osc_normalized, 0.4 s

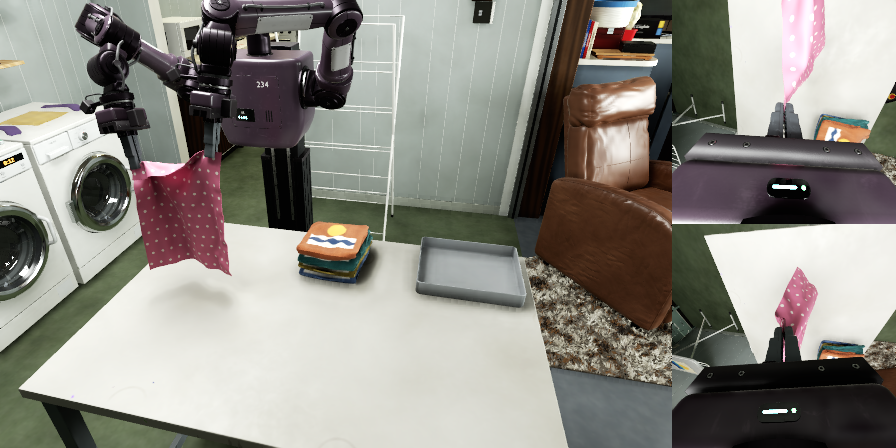R 572 -118 1140, 26 24 -94, -96 0 -26, 3. L 573 74 1182, 27 -10 -96, -96 0 -27, 2. Base. Camera 1370 522 1513, -84 -19 -51, -21 98 -1

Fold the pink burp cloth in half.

[0.266, 0.005, -0.052, 0.021, -0.081, 0.003, 0.93, 0.265, -0.007, -0.001, 0.037, -0.084, 0.016, 0.94, 0.000, 0.000, 0.000]
